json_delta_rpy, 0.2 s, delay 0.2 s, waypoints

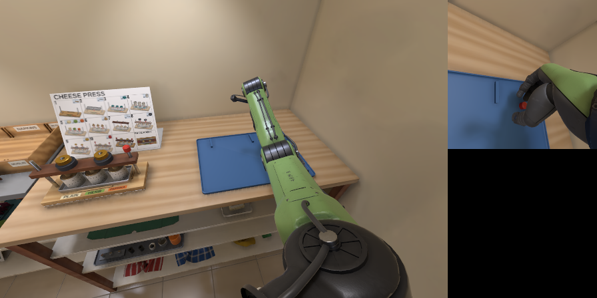R 554 -593 984, -22 1 -98, 48 -87 -12, 31, tips 15 24 125, 24 69 126, 7 70 126, -10 40 66. Base. Head -38 41. Camera 116 -52 1431, 59 -46 -66, -61 -79 0

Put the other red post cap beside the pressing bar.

{"arm": {"position": {"x": -33.9, "y": -79.8, "z": -51.8}, "rotation": {"roll": -4.2, "pitch": -5.7, "yaw": -11.9}, "thumb": {"thumb_x": 0.2, "thumb_y": -0.5, "thumb_z": 0.0}, "index": {"index_x": 0.0, "index_y": 1.5, "index_z": 0.0}, "ring": {"ring_x": -0.1, "ring_y": 0.7, "ring_z": -0.8}}, "head": {"pan": 0.1, "tilt": 0.1}}
